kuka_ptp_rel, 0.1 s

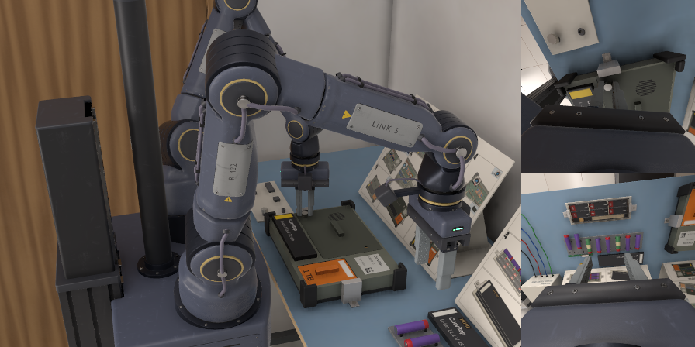R joints 8 4 -4 105 -21 67 -4, 375 -341 242, 0 0 -100, 0 100 0, 60. L joints 16 29 21 130 -55 38 -56, 338 193 61, 0 0 -100, 95 -31 0, 14. Torso joints 538. Base. Camera -84 -1099 845, 21 87 -45, 97 -25 -3

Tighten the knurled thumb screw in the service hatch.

L: PTP_REL {A1 1.03, A2 0.21, A3 1.25, A4 0.02, A5 -0.67, A6 0.47, A7 -6.72}
L: GRIP(0.2)
